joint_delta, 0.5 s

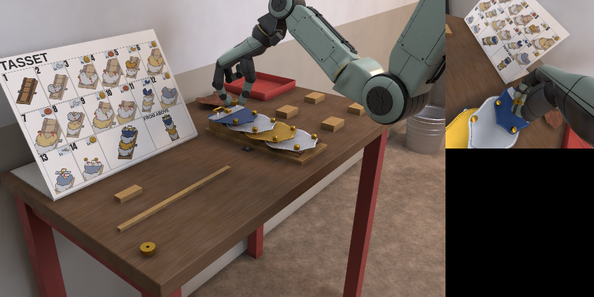R joints 4 14 106 23 -90 -34, 619 59 900, 0 0 -100, 81 59 0, 16, tips 20 37 148, 31 72 150, 8 73 150, -13 52 67. Torso joints 660. Base. Camera -190 783 1277, 69 -58 -43, -65 -76 -1

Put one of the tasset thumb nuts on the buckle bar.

R555569372554508378485t501510497i499495498m500496498r500500500 B500500500
